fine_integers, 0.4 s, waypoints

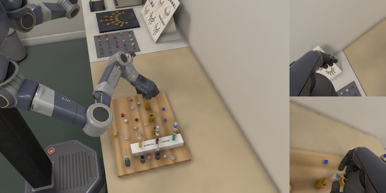R 570 -63 118, 4 1 -100, 86 -50 3, 13, tips 17 27 106, 17 67 108, 6 43 73, -10 40 65, -21 39 59. L 505 339 417, 0 0 -100, -100 0 0, 96, tips 15 12 123, 21 -106 124, 4 -106 125, -13 -107 122, -28 -104 102. Base. Camera 390 -814 974, 15 65 -74, 97 -23 -1
56986,-6281,11833,27127,15609,685,1341,1727,2674,10612,1723,6708,10759,586,4321,7327,-1006,4032,6493,-2114,3920,5880,50500,33893,41657,22202,-22198,-17,9600,1505,1199,12309,2110,-10566,12423,400,-10620,12530,-1254,-10689,12155,-2814,-10437,10222,0,0,0

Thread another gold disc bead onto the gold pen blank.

57029,-2819,14664,27122,15613,682,1362,1770,2690,10667,1712,6730,10753,588,4323,7418,-1012,4030,6518,-2076,3933,5900,50490,33869,41671,22203,-22201,-28,9600,1505,1199,12309,2110,-10566,12423,400,-10620,12530,-1254,-10689,12154,-2814,-10437,10222,9,12,4
